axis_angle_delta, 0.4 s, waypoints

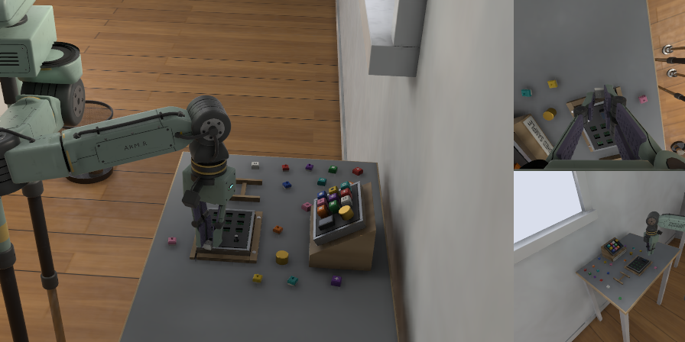R 566 -306 874, 0 0 -100, -91 42 0, 15. Base. Camera 603 -1417 1694, 4 85 -52, 100 -3 2

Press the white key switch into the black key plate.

position: 4.2 7.4 0.0; rotation: 0.01 -0.02 1.00 14.6; gripper: 0.8
base: -0.1 0.0 0.0
